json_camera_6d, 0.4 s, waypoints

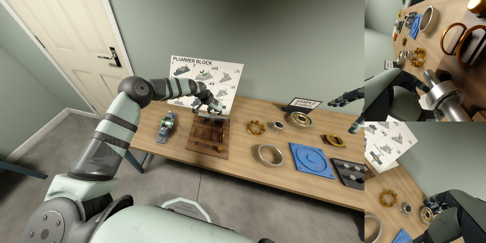R 441 -16 334, 0 62 79, 25 -76 60, 81, tips 13 -10 103, 18 89 104, 3 90 105, -11 90 102. L 179 -45 685, 9 38 92, -96 -20 17, 22, tips 12 -15 105, 13 -64 105, 6 -37 62, -8 -33 55. Base. Head 14 52. Camera 597, 0 -62 -79
{"right": {"position": [0.441, -0.016, 0.334], "rotation": [-0.969, -0.193, 0.153, 0.246, -0.762, 0.599], "gripper": 0.081, "thumb": [0.013, -0.010, 0.103], "index": [0.018, 0.089, 0.104], "middle": [0.003, 0.090, 0.105], "ring": [-0.011, 0.090, 0.102]}, "left": {"position": [0.179, -0.045, 0.685], "rotation": [-0.250, 0.903, -0.349, -0.964, -0.200, 0.173], "gripper": 0.022, "thumb": [0.012, -0.015, 0.105], "index": [0.013, -0.064, 0.105], "middle": [0.006, -0.037, 0.062], "ring": [-0.008, -0.033, 0.055]}, "base": [0.000, 0.000, 0.000], "head": [0.248, 0.902]}

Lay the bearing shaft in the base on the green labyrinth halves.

{"right": {"position": [0.441, -0.016, 0.334], "rotation": [-0.969, -0.193, 0.153, 0.246, -0.762, 0.598], "gripper": 0.081, "thumb": [0.013, -0.010, 0.103], "index": [0.018, 0.089, 0.104], "middle": [0.003, 0.090, 0.105], "ring": [-0.011, 0.090, 0.102]}, "left": {"position": [0.180, -0.041, 0.691], "rotation": [-0.250, 0.903, -0.348, -0.964, -0.200, 0.173], "gripper": 0.019, "thumb": [0.012, -0.019, 0.105], "index": [0.013, -0.060, 0.105], "middle": [0.006, -0.037, 0.062], "ring": [-0.008, -0.033, 0.055]}, "base": [0.000, 0.000, 0.000], "head": [0.248, 0.902]}
